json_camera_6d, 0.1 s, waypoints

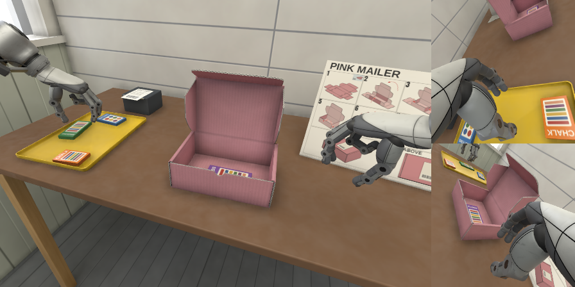R 240 45 435, -18 71 68, -54 -65 53, 44, tips 14 21 134, 26 81 135, 7 81 136, -11 43 71. L -400 -76 685, -3 85 53, -96 11 -24, 60, tips 12 -13 134, 25 -89 135, 7 -89 135, -11 -43 71. Base. Camera 411, 3 -85 -52
{"right": {"position": [0.240, 0.045, 0.435], "rotation": [-0.820, 0.276, -0.501, -0.544, -0.649, 0.532], "gripper": 0.044, "thumb": [0.014, 0.021, 0.134], "index": [0.026, 0.081, 0.135], "middle": [0.007, 0.081, 0.136], "ring": [-0.011, 0.043, 0.071]}, "left": {"position": [-0.400, -0.076, 0.685], "rotation": [0.263, 0.515, -0.816, -0.964, 0.113, -0.239], "gripper": 0.060, "thumb": [0.012, -0.013, 0.134], "index": [0.025, -0.089, 0.135], "middle": [0.007, -0.089, 0.135], "ring": [-0.011, -0.043, 0.071]}, "base": [0.000, 0.000, 0.000]}

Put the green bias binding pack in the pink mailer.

{"right": {"position": [0.241, 0.046, 0.435], "rotation": [-0.819, 0.282, -0.500, -0.545, -0.653, 0.525], "gripper": 0.045, "thumb": [0.014, 0.021, 0.134], "index": [0.027, 0.081, 0.136], "middle": [0.007, 0.082, 0.135], "ring": [-0.011, 0.043, 0.071]}, "left": {"position": [-0.443, -0.089, 0.714], "rotation": [0.130, 0.525, -0.841, -0.991, 0.041, -0.127], "gripper": 0.060, "thumb": [0.012, -0.013, 0.134], "index": [0.025, -0.088, 0.135], "middle": [0.007, -0.089, 0.135], "ring": [-0.011, -0.043, 0.071]}, "base": [0.000, 0.000, 0.000]}
